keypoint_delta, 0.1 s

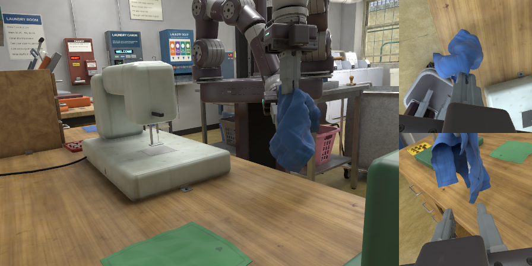R 207 132 674, -10 40 -91, -99 0 11, 34. L 183 43 587, -4 98 -17, -98 -7 -18, 2. Camera 1029, -1 21 98, 100 6 0

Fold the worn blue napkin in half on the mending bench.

R492508479496500500505500499 L500501500496499498505500500
